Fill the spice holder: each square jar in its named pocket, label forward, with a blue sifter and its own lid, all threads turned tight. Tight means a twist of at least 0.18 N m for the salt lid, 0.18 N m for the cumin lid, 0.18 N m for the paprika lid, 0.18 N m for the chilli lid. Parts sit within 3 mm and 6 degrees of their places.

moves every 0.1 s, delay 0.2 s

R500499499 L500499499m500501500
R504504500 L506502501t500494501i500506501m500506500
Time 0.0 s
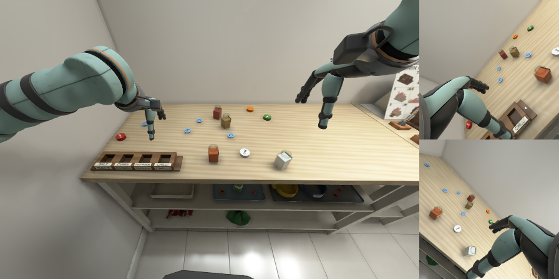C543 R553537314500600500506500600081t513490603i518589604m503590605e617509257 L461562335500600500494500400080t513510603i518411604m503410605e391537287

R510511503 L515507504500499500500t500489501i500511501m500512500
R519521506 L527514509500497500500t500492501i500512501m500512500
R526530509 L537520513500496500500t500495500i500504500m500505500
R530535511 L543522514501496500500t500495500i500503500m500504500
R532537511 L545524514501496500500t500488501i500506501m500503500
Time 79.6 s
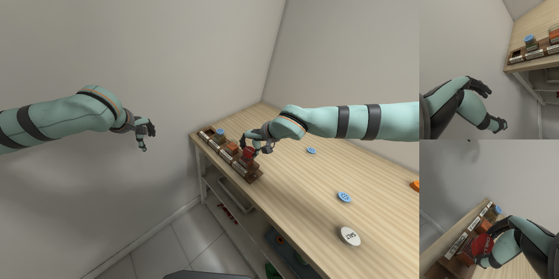C543 R536595339501600499444502583039t512512605i518563605m504563606e607527281 L449578335500600500494500400057t513495605i518426606m503426605e381541276

hold
hold
R501500499499524500500
R501500499499547500500
R501500500501554500500
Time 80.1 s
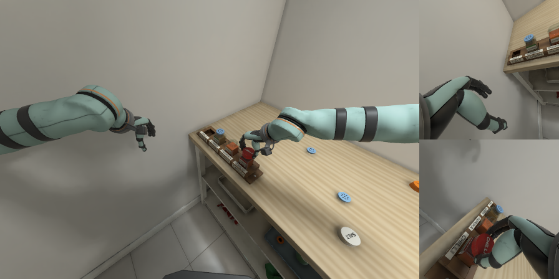C543 R536596339501600498448502586039t512512605i518563605m504563606e606527282 L449578335500600500494500400057t513495605i518426606m503426605e381541276

R501500500501556499500
R501500499500556499500
R502500499500556499500
R502500499500555499500
R502500498500555499500
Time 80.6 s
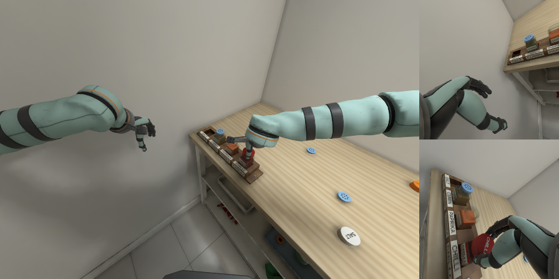C543 R537596339499600498548502588038t512512605i518563605m504563605e588523292 L449578335500600500494500400057t513495605i518426606m503426605e382541277

R502500498500556499500
R502500498500556499500
R502500498501555499500
R502500497501555500500t504522495i499487497
R501500497500555500500e484522507
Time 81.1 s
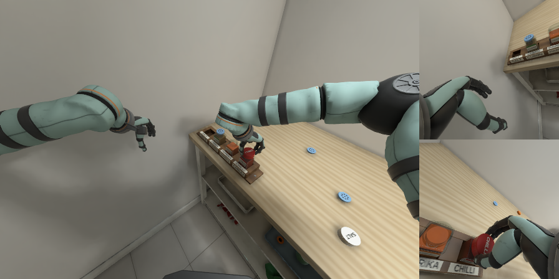C543 R537596339499600500600501501038t512512605i518563605m504563605e569527298 L449578335500600500494500400057t513495605i518426606m503426605e382541276

R501500497500555500500
R501500497501555500500
R501500497500552500500t502517497i499490498m500494498
R501500498500532500500t500506500i500496500m500498500
R501500499500511500500t500499500i500501500m500501500
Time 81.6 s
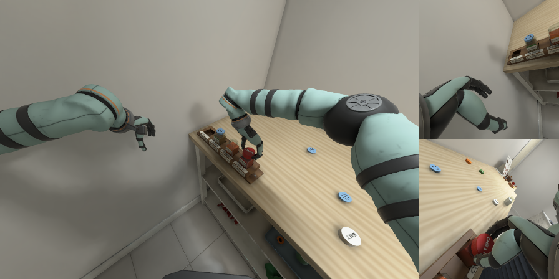C543 R537596338500600502550502414038t513512604i518563605m504563605e567537300 L449578335500600500494500400057t513495605i518426606m503426605e382541276

Rt500499500i500501500m500501500
Rt501499500i500502500m500502500
Rt501498500i500502500m500503500
R502499498t501495500i500506500m500508500
Rt500495500i500507500m500509500
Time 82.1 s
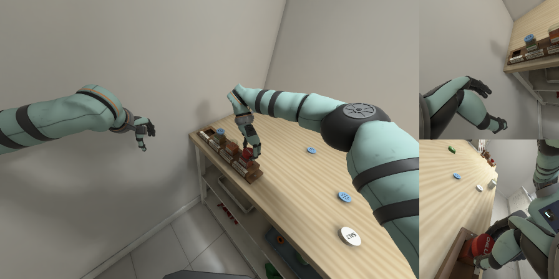C543 R537596338501600502533501406043t513509604i518565605m504565605e567539300 L449578335500600500494500400057t513495605i518426606m503426605e382541276

Rt500498500m500506500
Ri499503500
R501499498500499500500
R501499499500494500500
R501499499500487500500
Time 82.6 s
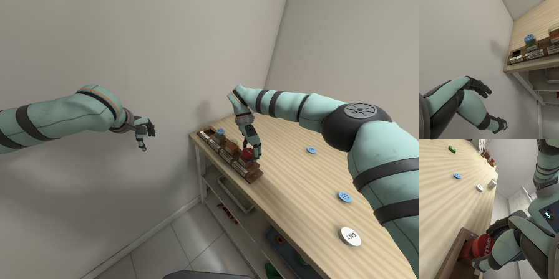C543 R537597338501600502533501406054t513506604i518572605m503573605e567539300 L449578335500600500494500400057t513495605i518426606m503426605e382541276

R501498499501471501500
R501498499501454501500
R501498499500448500500e499485498
R501498499500447499500
R501498500500447500500
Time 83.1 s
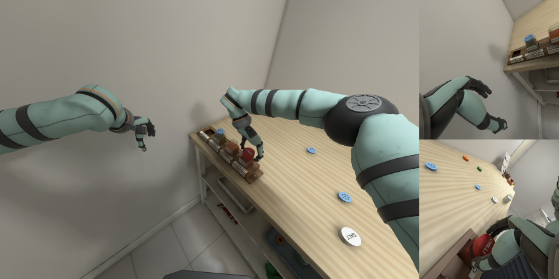C543 R537597338499600502578502437054t513506604i517572605m503573605e566532299 L449578335500600500494500400057t513495605i518426606m503426605e382541276

R501499500500448500500
R501499499501448500500e524490493
R500498499501448500500
R500498499500448500500
R500499499500448500500
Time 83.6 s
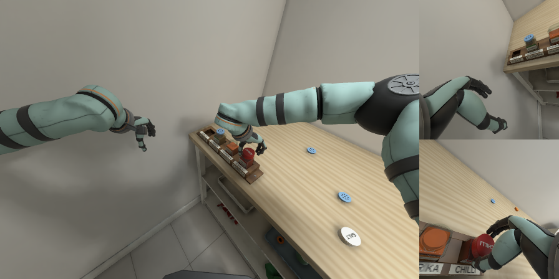C543 R537597339499600501594501535054t513506604i517572605m503573605e577524295 L449578335500600500494500400057t513495605i518426606m503426605e382541276

R500499499500448500500
R500499499500448500500
R501498499500448501500
R501499499500448501500t500504500i500497500m500497500
R501499498500448501500t500506500i500495500m500495500
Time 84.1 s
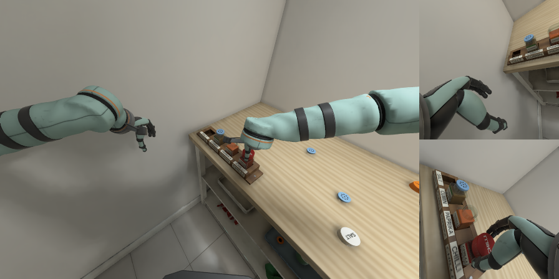C543 R536597339501600499518501598054t513506604i517572605m503573605e598524287 L449578335500600500494500400057t513495605i518426606m503426605e382541276

R501499498500451501500m500495500
R501498500500470501500t500505500i500495500m500495500
R501498501500491501500t500504500i500495500m500495500
Rt499504500i500495500m500495500
Rt499499500i500501500m500497500
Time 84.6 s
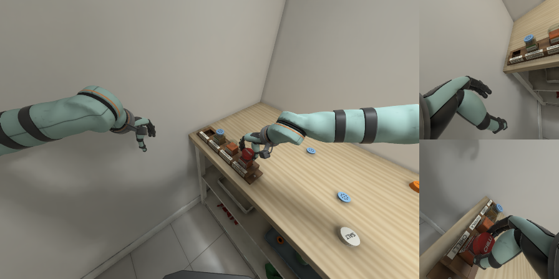C543 R536597338501600500443500582043t513512604i517567605m503567606e607526281 L449578335500600500494500400057t513495605i518426606m503426605e381541276

Rt500507499i500496499m500498499
Rt501516498i500491499m500496499
Rt502522496i500487498m500494498
hold
R501499499500504500500t501521495i499486497m500491498
R501499499500524500500
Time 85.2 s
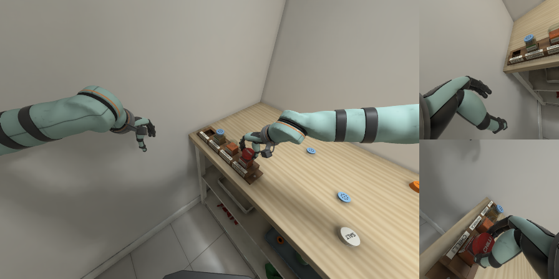C543 R536597339501600500444500583039t513514604i518565605m503565605e607527281 L449578335500600500494500400057t513495605i518426606m503426605e381541276

R500499499500544500500
R500499500501553500500
R500499500501556500500
R500499500501556499500
R501499500501555499500
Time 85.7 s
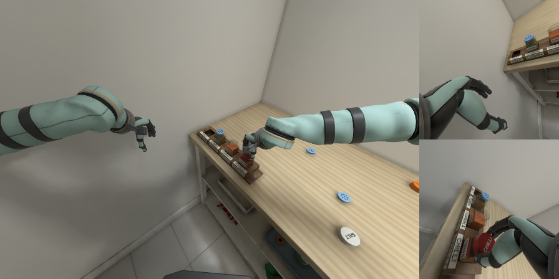C543 R536597339500600499507501600039t513514604i517565605m503565605e596524288 L449578335500600500494500400057t513495605i518426606m503426605e381541276

R501499500500555499500
R501499499500556499500
R502499499501555499500
R502499499501555499500e466514511
R501499498500555499500
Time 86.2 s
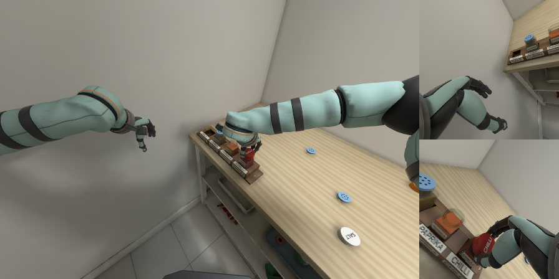C543 R537597339500600500591500542039t513513604i517564605m503564605e574525297 L449578335500600500494500400057t513495605i518426606m503426605e382541276

R501499498500555500500
R502499498501554500500
R502498498501554500500
R501499498500554500500e495524505
R501499498500550500500t502517497i500490498m501494498
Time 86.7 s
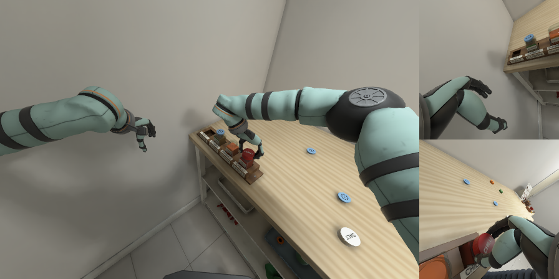C543 R537598339500600500580500440039t512513604i517564605m503564605e563534300 L449578335500600500494500400057t513495605i518426606m503426605e382541276

R502499498500530500500t501506500i500497500m500498500
R501499498500509500500t500499500i500501500m500501500
Rt500499500i500501500
Rt500498500i500502500m500502500
Rt500498500i500502500m500502500
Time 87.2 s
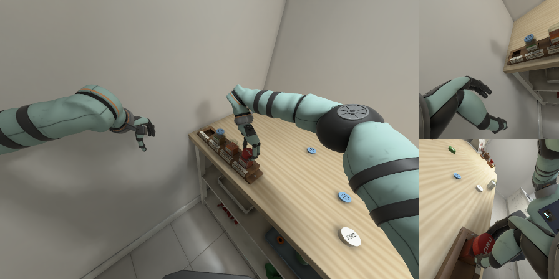C543 R537597338501600500533500406042t512512604i518566605m503566606e565539300 L449578335500600500494500400057t513495605i518426606m503426605e381541276

Rt500495500i500506500m500506500
Rt501495500i500506500m500506500
Ri500504500
hold
R502498498500499500500
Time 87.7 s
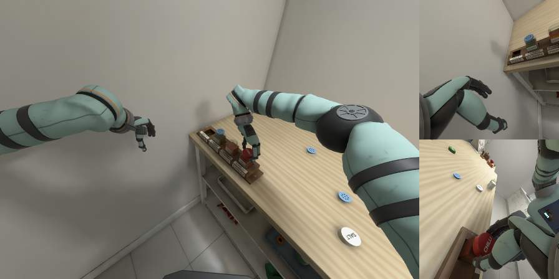C543 R537597338501600500533500406053t513506604i518572605m503572606e565539300 L449578335500600500494500400057t513495605i518426606m503426605e382541276

R502498498500495500500
R501499498500487500500
R500499499500470500500
R500498499500455500500
R501498498500450500500
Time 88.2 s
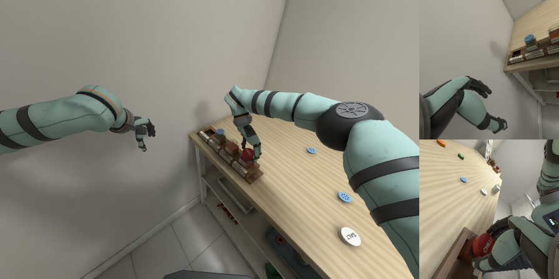C543 R537597339501600500556499417054t513506604i518572605m503573605e563536300 L449578335500600500494500400057t513495605i518426606m503426605e381541276

R501499499500449500500e508487497
R501499499500448500500
R501498499500448500500
R500498499500449500500
R500498499500449501500
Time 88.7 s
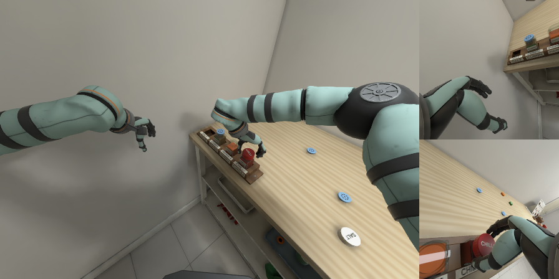C543 R537597339501600500600499503054t513506604i518572605m503573605e569527298 L449578335500600500494500400057t513495605i518426606m503426605e382541276

R500498499499449501500e534496491
R500499499499449500500
R501499499500449500500
R501498498500450501500
R501499498500449501500
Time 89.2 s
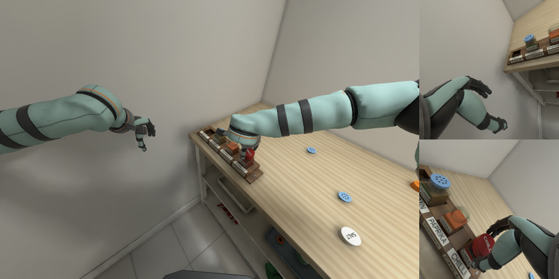C543 R536597339502600500551499586054t513506604i518572605m503573605e587523292 L449578335500600500494500400057t513495605i518426606m503426605e382541276

R502499498499449501500t500504500i500497500m500497500
R502499499499449501500t500506500i500495500m500495500
R502499500499452501500i500495500
R502498500500471502500t500505500i500495500m500495500
R501498501t500504500i500495500m500495500
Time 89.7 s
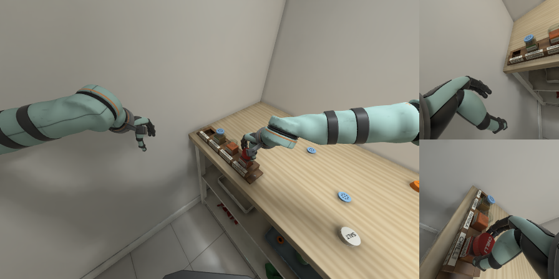C543 R536597338502600500456501590046t513510604i518568605m503569606e605526282 L449578335500600500494500400057t513495605i518426606m503426605e381541276

Rt500504500i501500500m500494500
Rt500499500i500501500m500494500
Rt500501500i500499500m500499500
Rt500509499i499494499m501498499
Rt501518497i500489498m501496498
R501499499500500500500t501522496i500487498m500493498
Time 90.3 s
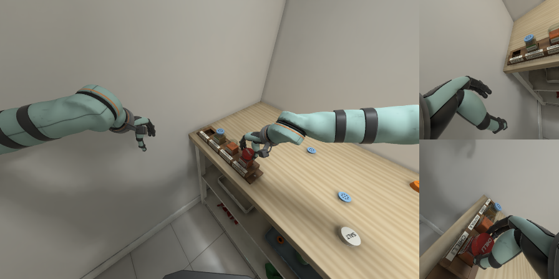C543 R536597339500600500450500586041t513511605i518566605m503564606e607527281 L449578335500600500494500400057t513495605i518426606m503426605e381541276

Rm500493498
R500498499500504500500t502525494i499484497m500490498
R500499499500524500500t503532490i499478494m500488496
R500499499500545500500t503533489
R500499500500554500500t503534489i499477494m501487496
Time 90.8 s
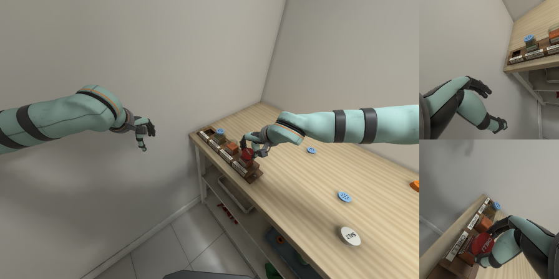C543 R536597339500600500464500593038t513513604i518564605m503563605e605527282 L449578335500600500494500400057t513495605i518426606m503426605e381541276

R500499500501556499500
R501499500501556499500
R501499500500556499500
R501499499500556499500
R501499499501556499500
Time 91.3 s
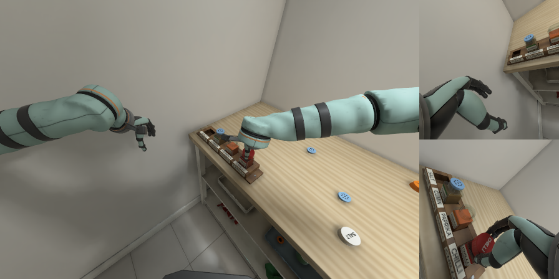C543 R537597339499600499564501577038t512513605i518563605m504563605e585524293 L449578335500600500494500400057t513495605i518426606m503426605e382541276

R502499499501556499500t505535489
R502499498500556499500
R502500498500556499500
R501500498500553499500t506535488
R501499498500539500500
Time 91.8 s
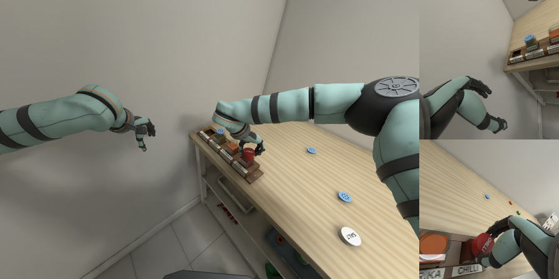C543 R537597339500600500598500480038t512513605i518563605m504563605e567528298 L449578335500600500494500400057t513495605i518426606m503426605e382541276

R502499498500525500500e495514503
R502499498500519500500
R501499498500518500500
R501499498500517500500
R501499499500517500500
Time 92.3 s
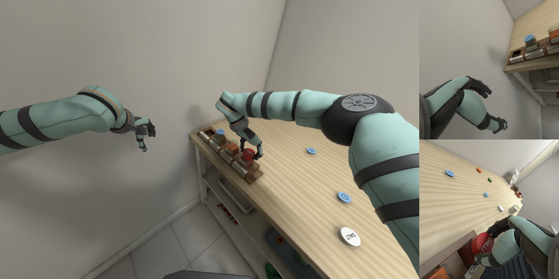C543 R537598339500600500573500432038t513513605i518564605m504563605e564535300 L449578335500600500494500400057t513495605i518426606m503426605e382541276

R501499499500518500500
R502499498501517500500
R502499498501513500500t508535488
R501499498500509500500
R501499498500507500500
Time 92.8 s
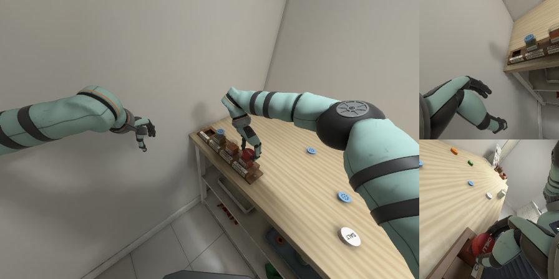C543 R537598339500600500550500413038t509514604i519563605m504564605e564538300 L449578335500600500494500400057t513495605i518426606m503426605e382541276

R501499498500506500500t512535488m499486496
R501499498500506500500
R501499498500507500500
hold
Rt514535488
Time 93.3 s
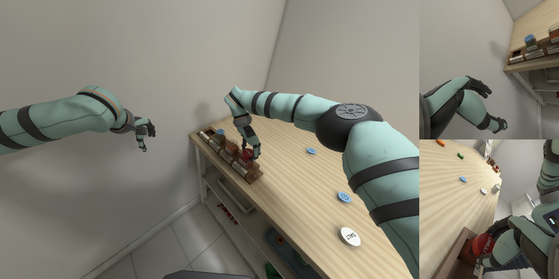C543 R537598339501600500540499408037t508514604i519563605m504564605e564539301 L449578335500600500494500400057t513495605i518426606m503426605e382541276

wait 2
Rt508519497i498489498m500493499
Rt499500500i500499500m500499500
Rt500499500i500501500m500501500
Rt500499500i500502500m500502500
R501499499t501499500i500502500m500502500
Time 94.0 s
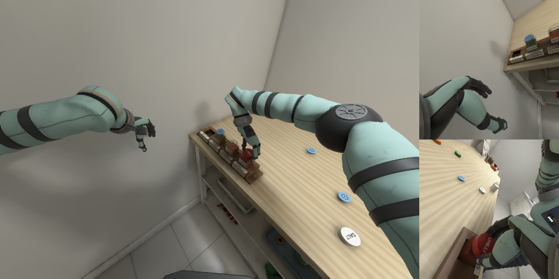C543 R537598338501600500539499408040t507512604i519564605m504565606e565539301 L449578335500600500494500400057t513495605i518426606m503426605e382541276

Rt501498500i500503500m500503500
Rt503492500i499508500m500508500
Rt504493500i499509500m500509500
Rt504496500i499505500m500505499
Rm500501499
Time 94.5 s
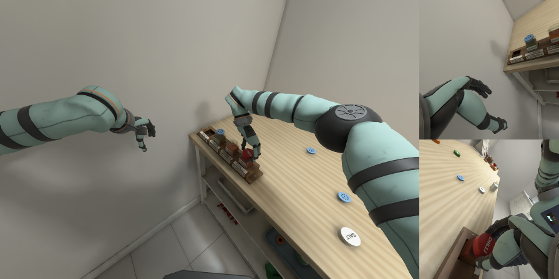C543 R537598339501600500538499408051t509507604i519570606m504571606e564539301 L449578335500600500494500400057t513495605i518426606m503426605e382541276

hold
Rm500499500
hold
Rt501501500
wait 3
R501498498
R501495498
R502485498
R505477499500498500500
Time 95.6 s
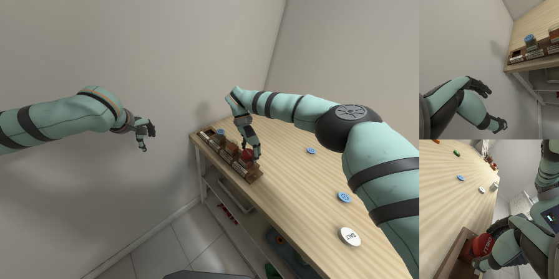C543 R537597339501600500538499408055t513506604i518574606m504573605e564539300 L449578335500600500494500400057t513495605i518426606m503426605e382541276

R522480504500489500500
R540488509500481500500t500502500i499498500m500498500
R550498512500476500500t500505500m500499500
R554505513500473500500t501514500i499492500m500496500
R555508513500472500500t500503500i500499500m500499500
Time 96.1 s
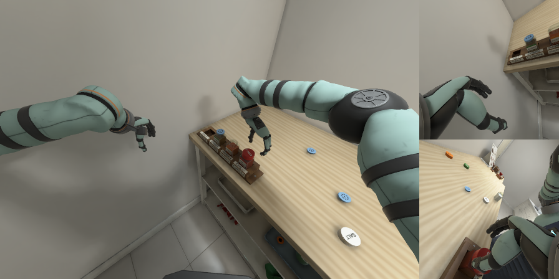C543 R549590342501600500556500417054t513506604i518573606m504572605e570530299 L449578335500600500494500400057t513495605i518426606m503426605e382541276

R555508513500472500500t500497500e530502493
R554508514501472500500e531505493
R555508514501472499500
R555508514501472499500
R555509513501472500500
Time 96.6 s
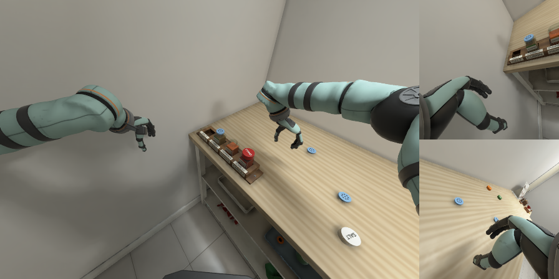C543 R579594350500600500590500457050t513509604i518571606m504571605e587529294 L449578335500600500494500400057t513495605i518426606m503426605e381541276

R555508514501472500500
R554508514501473500500
R552510513501474499500
R546513511501476499500
R529516507501485500500
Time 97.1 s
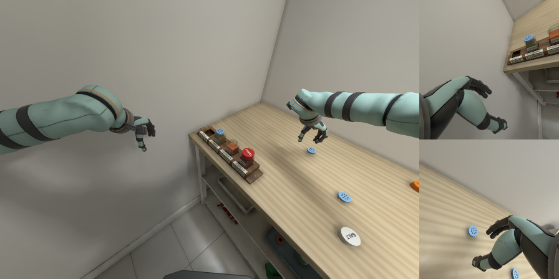C543 R609600359500600499600500509051t513508604i518571606m504571605e603533286 L449578335500600500494500400057t513495605i518426606m503426605e381541276

R512516502501494500500
R503511500
R501504500501499500500
R500500499
hold
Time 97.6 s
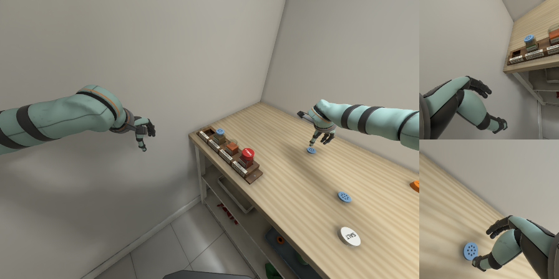C543 R619608362500600499596500528051t513508604i518571606m504571605e606538284 L449578335500600500494500400057t513495605i518426606m503426605e381541276

hold
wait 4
R499498499
hold
hold
hold
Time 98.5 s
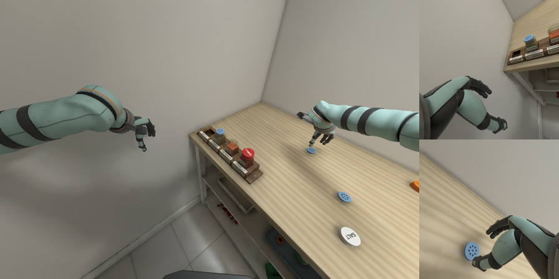C543 R619608362500600500596500528051t513508604i518571606m504571605e606538284 L449578335500600500494500400057t513495605i518426606m503426605e381541276

R499506499
R498513499
R498516499
R498518499t500503500i500498500m500497500
R499515499t500505500i500496500m500495500
R500510499t500505500
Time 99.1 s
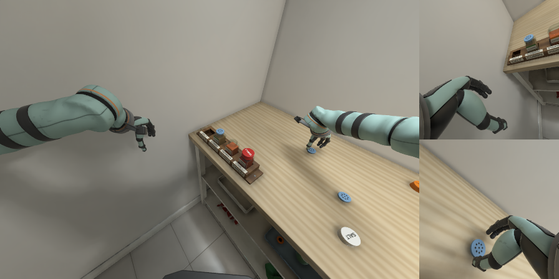C543 R618615362500600500596500528050t513508604i518571606m504571605e605543286 L449578335500600500494500400057t513495605i518426606m503426605e381541276

Rt500505500i500496500m500495500
Rt500504500i500495500m500495500
Rt500504500i500495500m500495500
Rt500504500i500494500m500495500
R500499499t500504500i500494500m500495500
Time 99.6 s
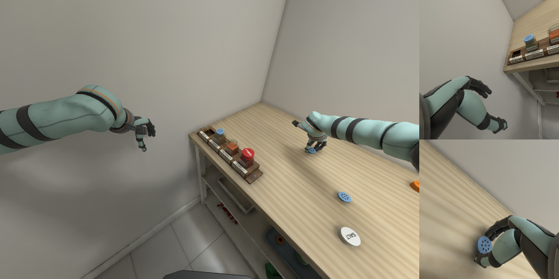C543 R618618362500600500596500528036t513515604i518564606m504563605e605545286 L449578335500600500494500400057t513495605i518426606m503426605e381541276

Rt500501500i500494500m500498500
Rt500502500i500498500
Rt500508499i500496499m500498499
R500497498t501515497i500493498m500496499 L498498499
R500486498t501516496i500491497 L490499501
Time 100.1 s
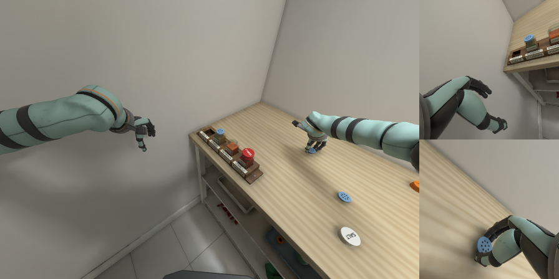C543 R618618362500600500596500528032t513515605i518560606m504560605e604545286 L449578335500600500494500400057t513495605i518426606m503426605e381541276

R498474499t501516496i500489497m500494498 L482499502
R485466498500498500500 L478499502
R472463496500496500500t501515497m500493498 L480498502
R458471496500493500500t501514497i499491498m500494498 L488499501
R448483496500492500500t501515497i499490498
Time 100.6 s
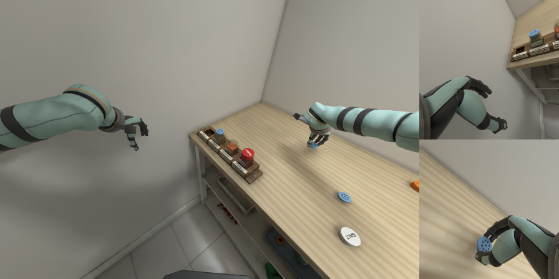C543 R612605362501600500595499531030t513518604i519559605m503560605e605535284 L440578336500600500494500400057t513495605i518426606m503426605e377540270

R446489496499492500500e486492508 L500499500500500500500
R445489495499491500500e485494509
R444488495500491501500
R444489495500491501500
R445488495500491500500
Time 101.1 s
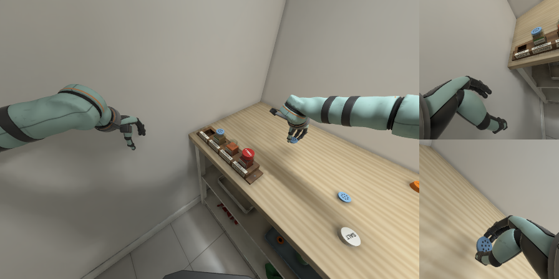C543 R582598360501600500589499546030t513517604i518559605m503560605e599529287 L439578337500600500494500400057t513495605i518426606m503426605e377540269

R445488495499491500500t501511498i499493498m501496499
R445488495499491501500
R445489495500491501500
R446489495500491500500
R447489495500492500500
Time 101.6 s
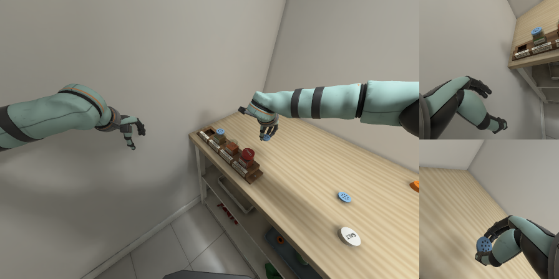C543 R551592357501600500579499561030t513517604i518559605m504560605e584524293 L439578337500600500494500400057t513495605i518426606m503426605e377540269

R447490495500492501500
R452494495500492501500t501513497i499492498
R471504496500495501500t501515497i499491498m500495499
R489513498500498501500t502516497i499490498m500494499
R498511499
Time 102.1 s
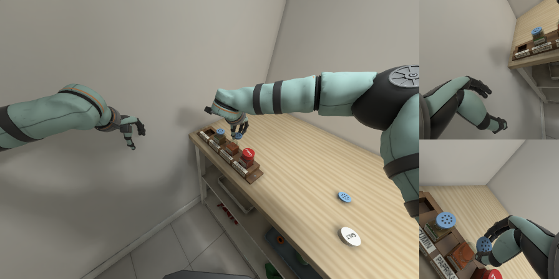C543 R526590355501600500570500572030t513517604i517559605m504560605e568523297 L439578337500600500494500400057t513495605i518426606m503426605e378540269

R501504499
Rt501516496
hold
hold
hold
